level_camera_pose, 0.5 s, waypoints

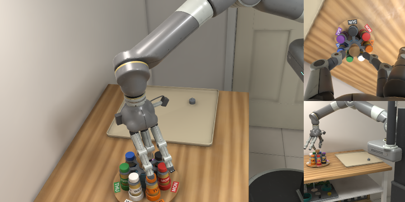R -86 694 758, 0 100 0, 44 0 -90, 49, tips 0 -37 176, 30 125 157, 0 35 178, -30 125 157. Camera 864, -5 57 82, 100 8 0
R478673440500600500544500410049t500500500i500500500m500500500r500500500

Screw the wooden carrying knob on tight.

R478681439500600500544500410050r500499501
